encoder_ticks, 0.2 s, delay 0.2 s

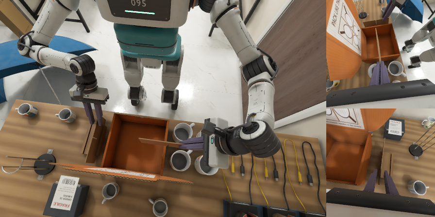R joints 45 43 -58 128 -147 96 67, 468 -175 885, 52 -1 -85, -3 -100 0, 26. L joints 67 38 -43 75 -90 101 -59, 545 195 1001, -1 -50 -87, -100 3 0, 2. Torso joints 364. Base. Camera 629 123 1559, -35 -2 -94, -11 99 2
2562,2540,1385,3503,380,3137,2812,26,2815,2475,1564,2906,1025,3203,1382,2,364,0,0,2048

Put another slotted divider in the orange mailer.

2537,2542,1369,3490,349,3106,2814,0,2815,2475,1564,2906,1025,3202,1382,0,364,0,0,2048
